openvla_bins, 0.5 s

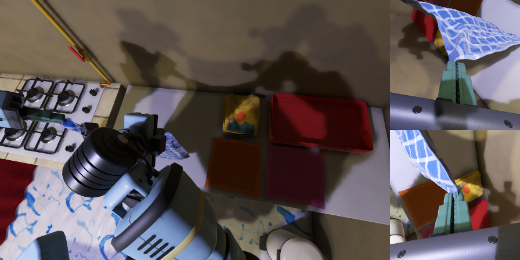R -89 9 443, 17 -16 97, 9 -98 -18, 2. L -366 -31 482, 81 15 57, -58 34 74, 2. Base. Camera 898, -11 -35 -93

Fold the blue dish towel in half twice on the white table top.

128 128 127 127 128 126 7 128 128 129 128 128 128 7 128 128 128
